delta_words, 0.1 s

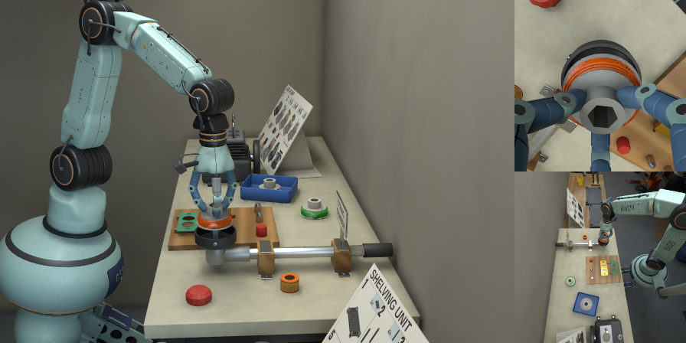R -100 513 1254, 0 100 0, -19 0 98, 31, tips 0 -21 146, 22 12 146, -20 12 146. Base. Camera 673, 0 32 95, 100 1 0

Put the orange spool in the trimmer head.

R down 8 tipaway 0 close 15t500516493i481488490m521490489
